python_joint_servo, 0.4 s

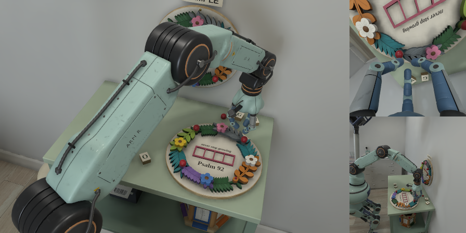R joints 27 43 70 6 57 -65, 538 -282 76, 3 -1 -100, 82 57 2, 20, tips 0 -19 147, 15 9 146, -15 9 146. Torso joints 231. Base. Camera -280 -272 812, 72 19 -67, 29 -96 4
arm.servo_j([0.472, 0.750, 1.223, 0.101, 0.991, -1.129])
arm.gripper.move(0.020)
arm.move_thumb(0.000, -0.019, 0.147)
arm.move_index(0.015, 0.009, 0.146)
arm.move_middle(-0.015, 0.009, 0.146)
torso.move(0.231)
base.move(0.000, 0.000, 0.000)

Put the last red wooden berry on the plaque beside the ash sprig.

arm.servo_j([0.354, 0.851, 1.053, 0.119, 0.962, -1.360])
arm.gripper.move(0.027)
arm.move_thumb(0.000, -0.021, 0.147)
arm.move_index(0.019, 0.011, 0.147)
arm.move_middle(-0.019, 0.010, 0.147)
